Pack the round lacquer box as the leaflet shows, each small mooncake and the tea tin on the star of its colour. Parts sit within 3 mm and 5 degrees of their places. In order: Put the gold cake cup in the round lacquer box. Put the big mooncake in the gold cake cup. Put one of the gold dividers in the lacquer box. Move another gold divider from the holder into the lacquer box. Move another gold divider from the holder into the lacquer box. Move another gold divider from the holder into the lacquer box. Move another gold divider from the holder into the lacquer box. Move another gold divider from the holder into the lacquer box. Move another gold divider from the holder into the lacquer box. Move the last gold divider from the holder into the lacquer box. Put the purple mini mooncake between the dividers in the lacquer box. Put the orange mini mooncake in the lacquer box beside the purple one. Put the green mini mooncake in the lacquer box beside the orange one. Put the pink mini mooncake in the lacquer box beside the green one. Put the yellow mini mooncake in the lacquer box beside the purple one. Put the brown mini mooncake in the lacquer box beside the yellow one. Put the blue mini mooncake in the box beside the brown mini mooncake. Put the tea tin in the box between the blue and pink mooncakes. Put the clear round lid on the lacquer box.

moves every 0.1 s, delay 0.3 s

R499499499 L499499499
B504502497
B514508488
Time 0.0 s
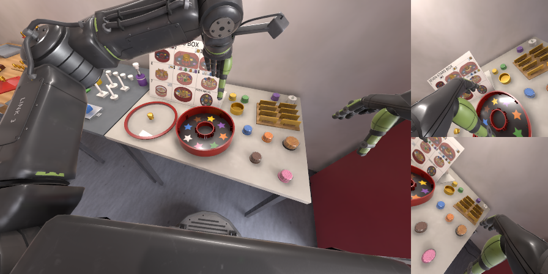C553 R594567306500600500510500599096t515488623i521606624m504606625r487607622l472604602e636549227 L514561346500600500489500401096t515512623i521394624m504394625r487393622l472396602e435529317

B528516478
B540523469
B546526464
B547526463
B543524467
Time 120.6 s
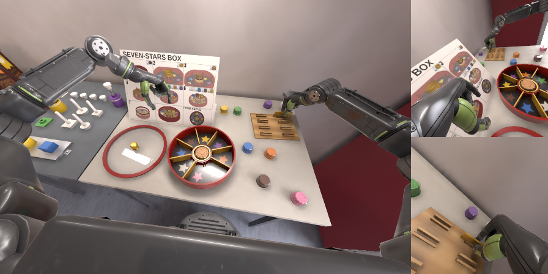C553 R597615375499600500505500600000t515537625i516554626m506543574r490540566l478539560e619562278 L459586354520594471416501445033t515486624i515420625m506457574r490460566l478461560e389554293

Ri501491497
R500495499t501508497i502491497m500500497r500500497l501500497
R500492499m500500497r500500497
R500487498m500500497l500500498
R499484497500499500500m500500497r500500497l500500498
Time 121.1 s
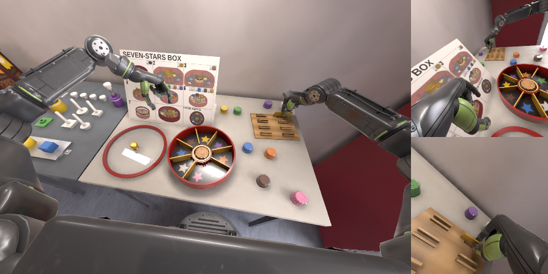C553 R597615375499600501505500600000t515538624i516552626m506544572r490540563l479539557e619562278 L459586354520594471416501445033t515486624i515420625m506457574r490460566l478461560e389554293

R492482493501494500500
R484481487501489500500m500500497r500501498l500501498
R473482478500484500500
R464485471500481500500
R459489467501479501500m500501498r500501499l500501499
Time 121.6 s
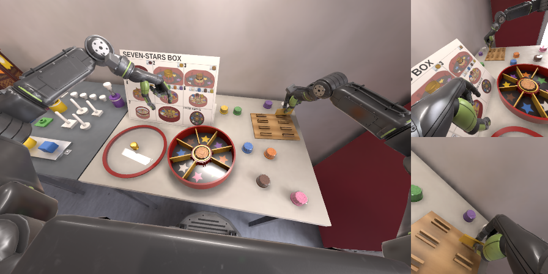C553 R596608374499600501501499600000t515538624i517552626m506544567r490540559l479539554e620560276 L459586354520594471416501445033t515486624i515420625m506457574r490460566l478461560e389554293

R458492466501479501500e507497489
R458493466500479501500e504496494
R458494466500479501500r500501499
R458496466500479501500
R458496466500478501500
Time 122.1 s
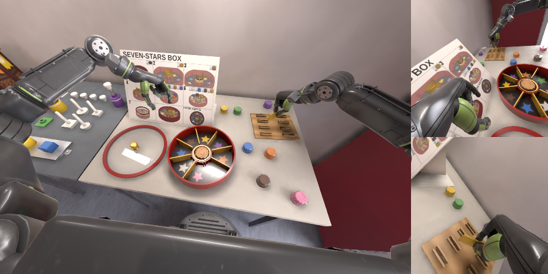C553 R577601359498600503467497594000t515538624i517552626m506544564r490541558l478541552e625558270 L459586354520594471416501445033t515486624i515420625m506457574r490460566l478461560e389554293

R458496466500478501500
R458497466501479501500
R459498466501479501500
R459498466500479501500
R459499466500479502500e492501513
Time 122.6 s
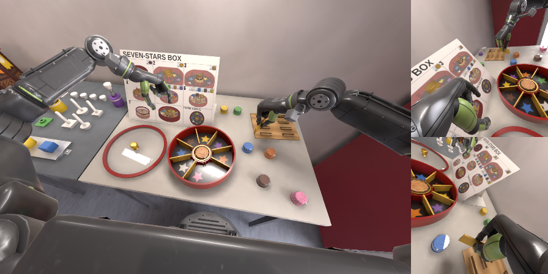C553 R554599341497600503432496574000t515538624i517552626m506545564r490542557l478541552e626558269 L459586354520594471416501445033t515486624i515420625m506457574r490460566l478461560e389554294

R458499466500479502500t502508498r500501499
R459500467500479501500
R459500467500479501500
R459502466500479501500
R460503467500479502500
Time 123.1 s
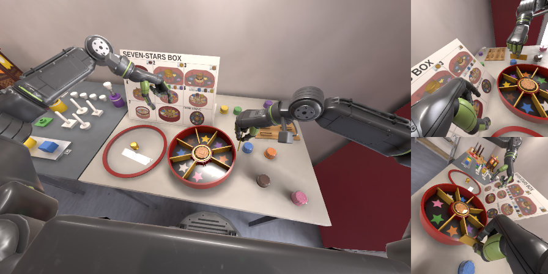C553 R531599323494600503409493542000t515538624i517552626m506545564r490542557l478541552e621559275 L459586355520594471416501445033t515486624i515420625m506457574r490460566l478461560e389554294

R463504469500479502500
R468504473500480501500
R477506480500483501500
R486507487500487501500
R494504493500493501500
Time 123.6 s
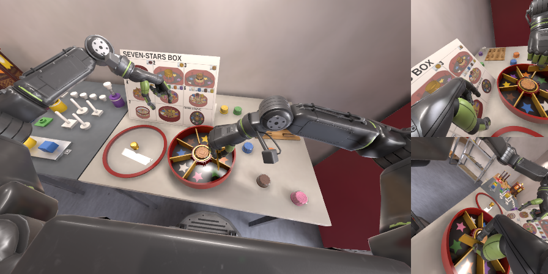C553 R509600305491600500400491503000t515538624i517552626m506545564r490543556l478541552e610564288 L459586355520594471416501445033t515486624i515420625m506457574r490460566l478461560e389554294

hold
hold
hold
hold
hold
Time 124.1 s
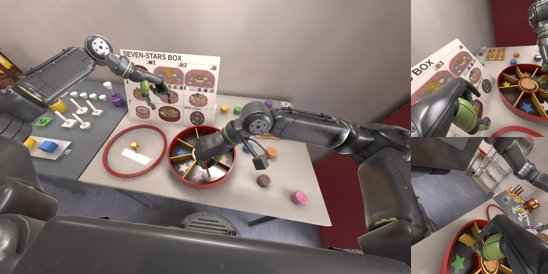C553 R502603299491600499402490483000t515538624i517552626m506545564r490543556l478541552e603567293 L459586354520594471416501445033t515486624i515420625m506457574r490460566l478461560e389554294

R501499500
Rt503508497i500492497
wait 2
R502500499500501501500
R502500498500503503500
R502500498500503503500e506500495
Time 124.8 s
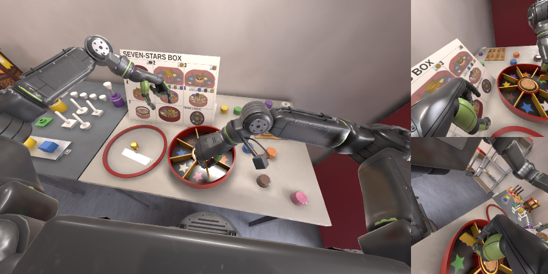C553 R502603299490600498402490483000t516538624i516552626m506545564r490543556l478541552e603567293 L459586354520594471416501445033t515486624i515420625m506457574r490460566l478461560e389554294

R502502498
R501503499
R500503499
R500503498
R501504498
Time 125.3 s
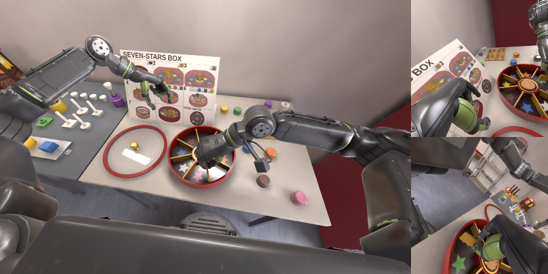C553 R503604299487599499402487486000t516538624i516552626m506545564r490543556l478541552e605567291 L459586355520594471416501445033t515486624i515420625m506457574r490460566l478461560e389554294

R502504498
R502505498
R501505498
R500504498
R500504499
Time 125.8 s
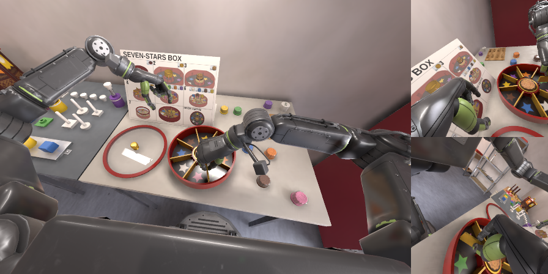C553 R503607299487599499402487486000t516538624i516552626m506545564r490543556l478541552e605569290 L459587354520594471416501445033t515486624i515420625m506457574r490460566l478461560e389554294

R501504499
R501504499
R501499499t501507498
hold
hold
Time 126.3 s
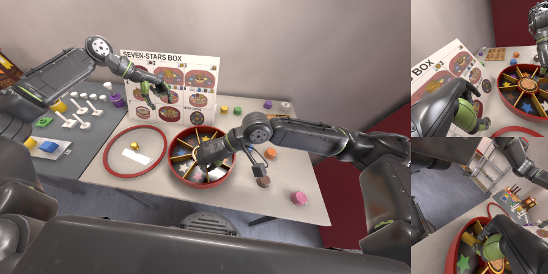C553 R502609299487599499402487486000t516538624i516552626m506545564r490543556l478541552e605570290 L459587355520594471416501445033t515486624i515420625m506457574r490460566l478461560e389554294

hold
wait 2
R501494499
R501491499
R501493499
hold
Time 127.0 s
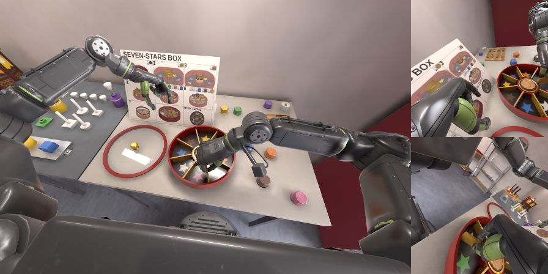C553 R502609299487599499402487486000t517538624i516552626m506545564r490543556l478541552e605570290 L459587354520594471416501445033t515486624i515420625m506457574r490460566l478461560e389554294

hold
hold
R501499499500498500500t499508498
R501500500499493501500
R500501500499492501500
R500503499
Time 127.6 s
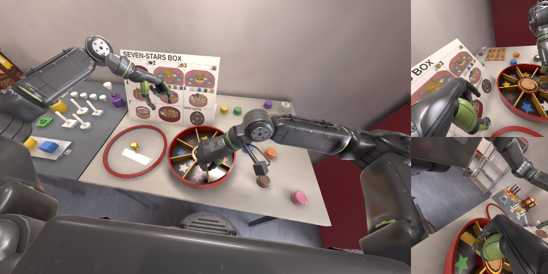C553 R503607299487599499402487486000t517538624i516552626m506545564r490543556l478541552e605569290 L459587354520594471416501445033t515486624i515420625m506457574r490460566l478461560e389554294

R501504498
R501504499
R501504499
R501504499
R501504499
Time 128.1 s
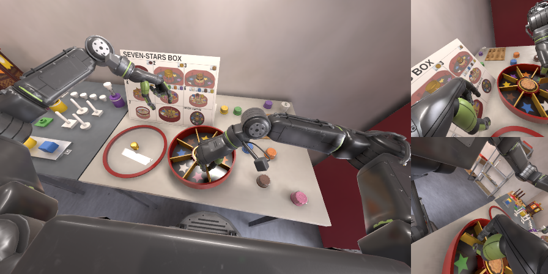C553 R503608299487599497403486479000t516538624i516553626m506545564r490543556l478541552e604571291 L459587354520594471416501445033t515486624i515420625m506457574r490460566l478461560e389554293

R501504499
R500504499
R500504499
R501504498
R501504498
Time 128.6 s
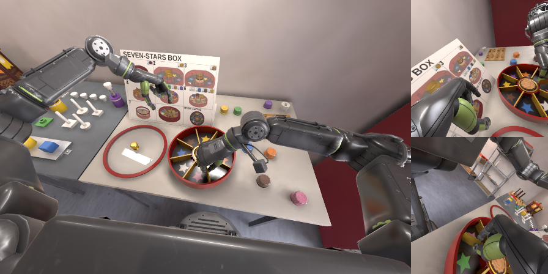C553 R503611299487599497403486479000t516538624i516553626m506545564r490543556l478541552e604572290 L459587354520594471416501445033t515486624i515420625m506457574r490460566l478461560e389554294

R501504499
R501504499
R501504499
R500505499
hold
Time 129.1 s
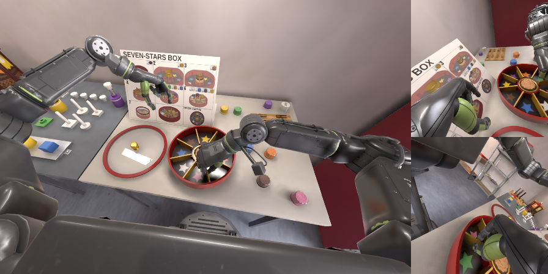C553 R503613299487599497403487479000t516538624i516553626m506545564r490543556l478541552e604573290 L459587354520594471416501445033t515486624i515420625m506457574r490460566l478461560e389554294

R501501499
hold
hold
hold
R501498499t500504499i501495499
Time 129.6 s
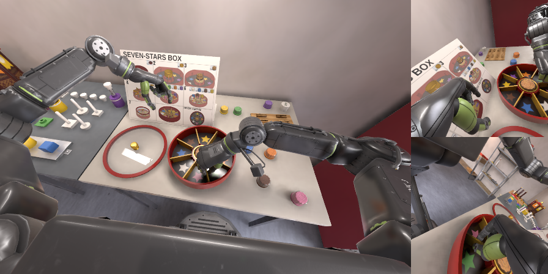C553 R503616299487599497403487479000t516538624i516553626m506545564r490543556l478541552e604575289 L459587354520594471416501445033t515486624i515420625m506457574r490460566l478461560e389554294

Rt500501500i500499500
Rt500498500i500502500
R500498499t500496500i499505500
R500496499t500494500i499509500m500499503r500499502l500500502
R501493499t500495500i499511499m500499506r500498504l501498503
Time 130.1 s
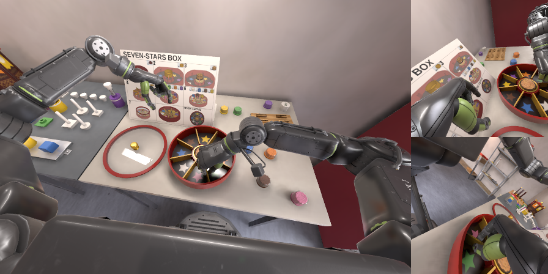C553 R503615299487599497403487479000t516538625i516554626m506545564r490543556l478541552e604574289 L459587354520594471416501445033t515486624i515420625m506457574r490460566l478461560e389554294

R501488499t500499500i500505498m500500506r500499503l501498503
R502484500t500499500i500504499r500499506l500499502
R506480506501503500500t499487500i499513500m500500502l500500502
R512479513503507500500t499481500i499518500m500500502r500499505
R522481523503510500500m500500502l500500502
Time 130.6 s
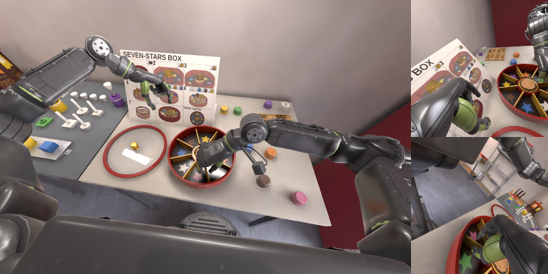C553 R503612299487599497403486479006t516532624i516562625m506544570r490541560l479539555e604573290 L459587354520594471416501445033t515486624i515420625m506457574r490460566l478461560e389554294

R529484532503512499500i500507500m500500502e519484488
R533488537504513499500m500500502l500500502
R533490538504513499500
R534492538504514498500l501500502
R534494538504514498500
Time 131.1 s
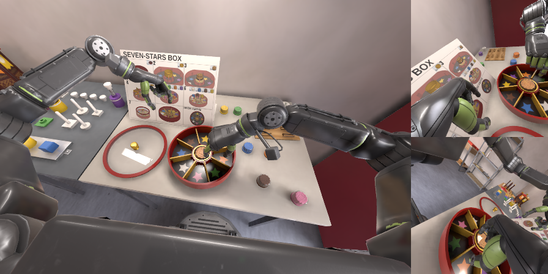C553 R513602311488599504401488494033t514514624i515580625m506544573r490540566l478540557e610566287 L459586354520594471416501445033t515486624i515420625m506457574r490460566l478461560e389554294

R533496538504513498500
R533497538504513498500
R533497538504513497500e505492496
R534498538504513497500
R534499538503513497500
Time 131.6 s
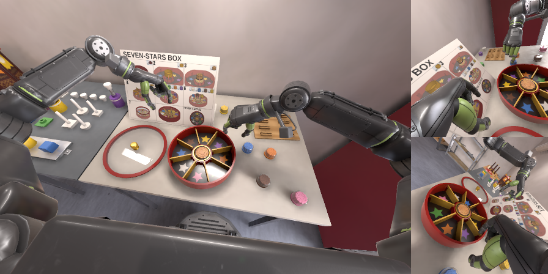C553 R531599333493599513402490518034t514513624i515580625m506544574r490540566l479540560e617563280 L459586354520594471416501445033t515486624i515420625m506457574r490460566l478461560e389554294

R533499538503513497500
R532500539504513497500
R533501539504514497500
R533502538503514497500
R533502538503513496500e491496511
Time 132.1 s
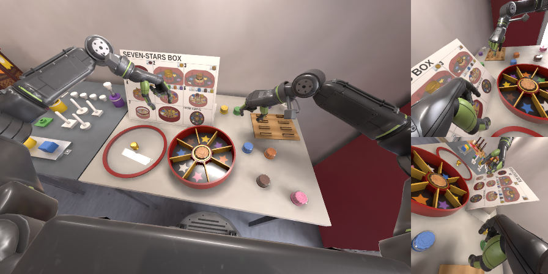C553 R549599355501598519409493541034t514513624i515580625m506544574r490540566l479540560e618560279 L459586354520594471416501445033t515486624i515420625m506457574r490460566l478461560e389554293

R533503538503513496500e489496513
R532504539503513496500e486498515
R532507538503513496500e483500518
R531508537503513496500
R528510533503513496500
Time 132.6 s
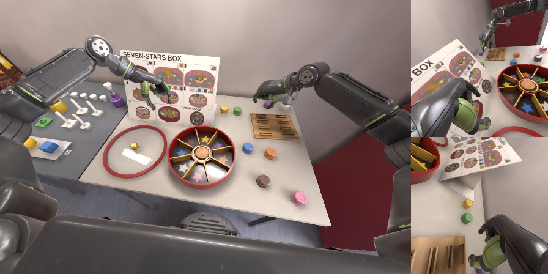C553 R568601376512597522422496563034t514513624i515580625m506544574r490540566l479540560e614559284 L459587354520594471416501445033t515486624i515420625m506457574r490460566l478461560e389554293

R523512528502513495500
R516514519502511496500
R508512511502508497500
R503508504501505498500
hold
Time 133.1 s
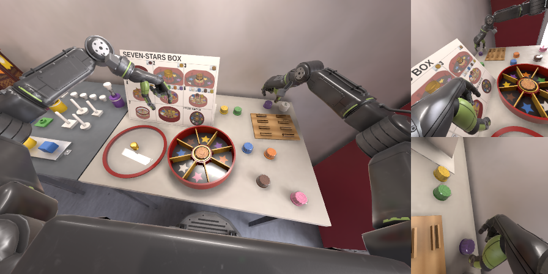C553 R583607394524595520440499580034t514513624i515580625m506544574r490540566l479540560e604560293 L459587354520594471416501445033t515486624i515420625m506457574r490460566l478461560e389554293

hold
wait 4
R500499498
hold
hold
hold
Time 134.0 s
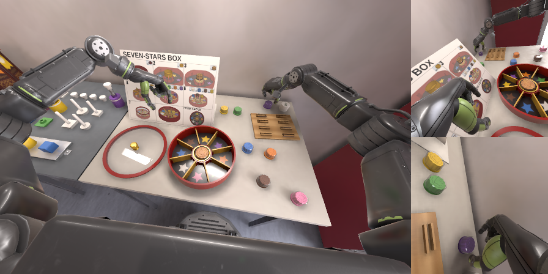C553 R584610396527594519445499583034t514513624i515580625m506544574r490540566l479540560e601561295 L459587354520594471416501445033t515486624i515420625m506457574r490460566l478461560e389554293

R499504498
R499509498500500501500
R499512498
R500511498t500505500i500495500
R500508498
R500504499t500505500i500495500
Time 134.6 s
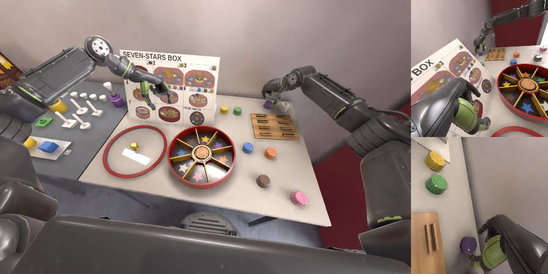C553 R584613396527594519445499583034t514513624i515580625m506544574r490540566l479540560e601562294 L459587354520594471416501445033t515486624i515420625m506457574r490460566l478461560e389554293

R500502499t500504500i500495500
Rt500504500i500495500
Rt500504500i500495500
Rt500501500i500499500
Rt501504499i501496499m500500499r500500499l500500499
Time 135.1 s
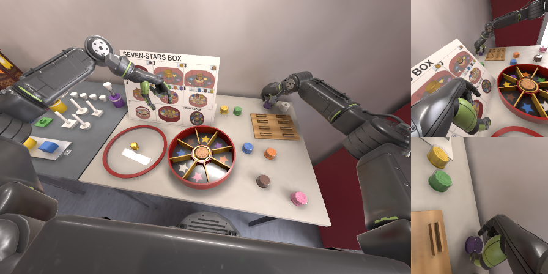C553 R584617396526595519445499583025t515519625i515574625m506544574r490540566l479540560e601564294 L459587354520594471416501445033t515486624i515420625m506457574r490460566l478461560e389554293

Rm500500497r500500497l500500497
R501498499t500505499i500495499
R501495499m500500497r500500497l500500498
R499489498501501500500m500500497r500501498l500500498
R495480495501504500500
R490473490500507500500e508483497
R480470481500510500500
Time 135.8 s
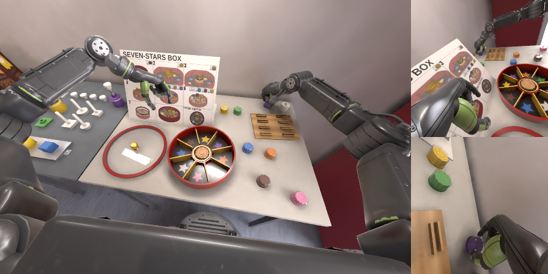C553 R584616396526595519445499583023t515520624i515572625m506544570r491540562l479540557e601564294 L459587354520594471416501445033t515486624i515420625m506457574r490460566l478461560e389554293

R470472472500512500500
R463477467500513500500
R461482465500514500500
R460487464499514500500
R460489464499514500500
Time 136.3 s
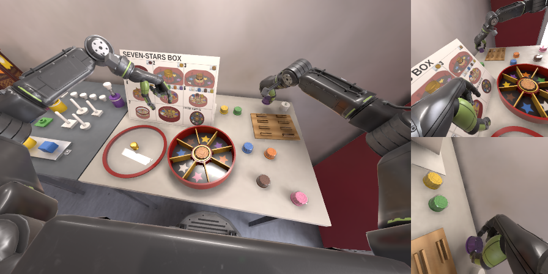C553 R574602387530594515459498591023t515520624i515572625m506544568r491541561l479540555e606556292 L459586354520594471416501445033t515486624i515420625m506457574r490460566l478461560e389554293

R459491464499514500500e486493511
R458493463500513500500e481493514
R458496463499513500500
R459497463499514501500
R459498463499514501500
